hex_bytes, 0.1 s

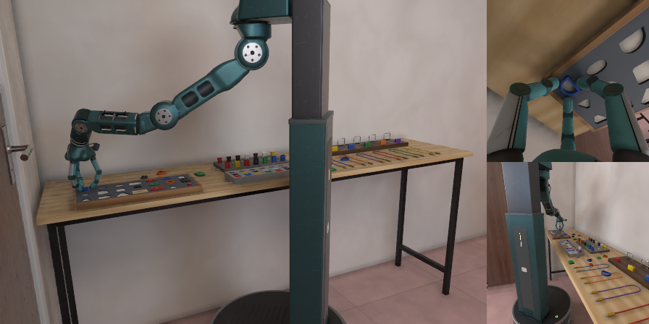R -573 387 1316, 0 100 0, 70 0 -72, 35, tips 0 -25 152, 22 13 153, -23 13 152. Base. Camera 426, -1 24 97, 100 3 0

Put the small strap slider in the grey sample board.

85380979980180081BC1F800800800800800800800800800800800800
